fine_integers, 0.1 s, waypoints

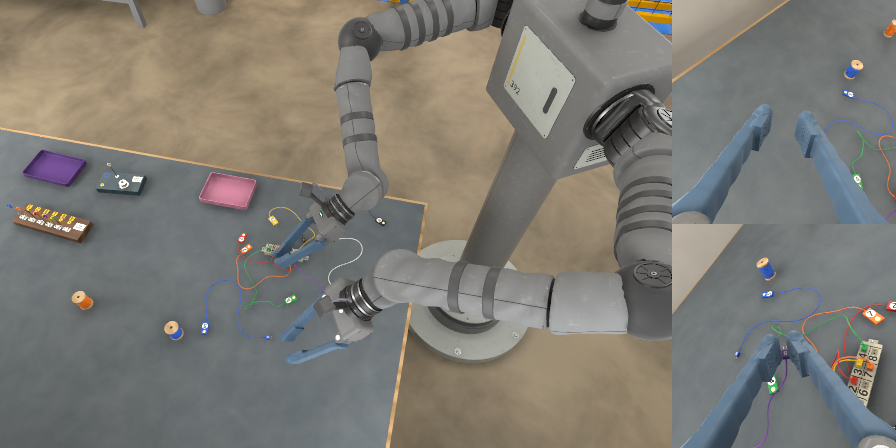R 705 85 98, 85 15 -50, 2 -96 -26, 7. L 732 319 186, 77 0 -64, 0 -100 0, 26. Camera 730 610 1016, -16 -52 -84, -95 31 -2
70458,8487,9795,-25240,1634,-14178,683,73199,31895,18617,28465,0,13283,2593

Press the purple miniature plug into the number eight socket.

73506,5618,10547,-24114,4704,-11392,747,73205,31885,18631,28532,78,13195,2593
